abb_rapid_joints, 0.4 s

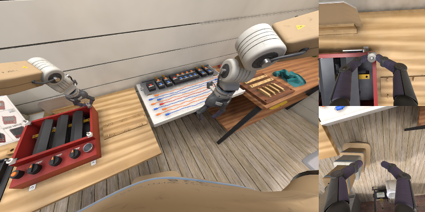R joints 125 38 -126 125 -64 15 -97, 328 -271 1049, -1 0 -100, -1 -100 0, 45, tips 0 -31 146, 0 30 146. L joints 97 26 -126 60 -51 5 -126, 581 358 961, 33 9 -94, 25 -97 0, 16, tips 0 16 146, 0 -16 146. Torso joints 591. Base. Camera 94 -12 1456, 63 -10 -77, -15 -99 0
T_ROB_R: MoveAbsJ [125.2,37.5,-126.1,124.9,-63.7,15.0,-97.3], vmax, fine, tool0;
T_ROB_R: g_MoveTo 44.8;
T_ROB_R: Set_thumb [0.0,-30.9,146.2];
T_ROB_R: Set_index [0.0,30.5,146.5];
T_ROB_L: MoveAbsJ [97.0,25.8,-125.5,59.6,-51.4,4.9,-126.1], vmax, fine, tool0;
T_ROB_L: g_MoveTo 15.7;
T_ROB_L: Set_thumb [0.0,16.3,145.6];
T_ROB_L: Set_index [0.0,-15.9,146.1];
Set_torso [591.1];
Set_base [0.0,0.0,0.0];

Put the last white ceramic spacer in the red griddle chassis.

T_ROB_R: g_MoveTo 44.6;
T_ROB_R: Set_thumb [0.0,-31.1,146.2];
T_ROB_R: Set_index [0.0,30.1,146.7];
T_ROB_L: MoveAbsJ [95.6,25.6,-125.7,58.8,-50.3,4.5,-126.2], vmax, fine, tool0;
T_ROB_L: g_MoveTo 0.5;
T_ROB_L: Set_thumb [0.0,8.8,143.4];
T_ROB_L: Set_index [0.0,-5.7,142.2];
